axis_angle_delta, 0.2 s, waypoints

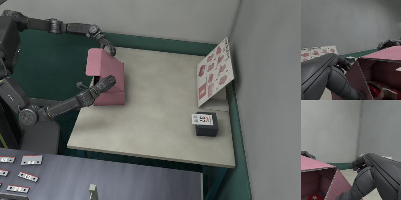R 623 -191 997, 21 79 -58, 80 20 57, 70, tips 14 -3 104, 18 79 105, 3 79 105, -10 80 103, -23 78 90. L 629 82 972, -2 -76 -65, -79 41 -45, 63, tips 12 -2 105, 17 -77 105, 4 -77 105, -11 -78 102, -23 -79 90. Base. Camera 659 -1371 2045, 13 69 -71, 99 -13 6

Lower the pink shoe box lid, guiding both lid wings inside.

right position: -2.0 0.3 5.0; rotation: 0.02 -0.83 -0.56 0.1; gripper: 6.9; thumb: -0.1 0.2 0.0; index: 0.0 0.0 0.0; middle: 0.0 0.0 0.0; ring: 0.0 0.0 0.0; little: 0.0 0.2 -0.1
left position: -0.2 0.0 0.8; rotation: 0.53 0.74 -0.41 12.2; gripper: 6.5; thumb: 0.1 0.1 0.0; index: 0.0 0.0 0.0; middle: 0.0 0.0 0.0; ring: 0.1 0.0 0.0; little: -0.1 0.0 0.0
base: -0.1 0.0 0.0
